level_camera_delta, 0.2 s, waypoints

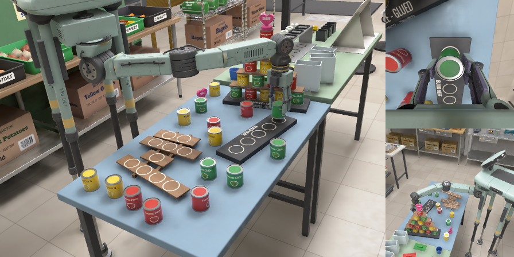R 284 687 1378, 0 100 0, 73 0 -69, 52. Base. Camera 769, -4 48 87, 100 8 0

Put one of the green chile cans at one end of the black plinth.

R500512500500500500491 B499500500
